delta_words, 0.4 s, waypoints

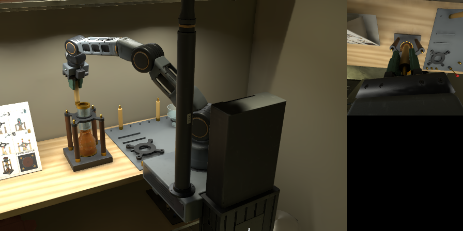R -419 551 1531, -16 97 19, 73 -1 68, 21. Base. Camera 880, 1 41 91, 100 -2 0

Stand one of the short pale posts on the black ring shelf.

R left 37 up 4 near 42 ccw 3 close 21 B500500500
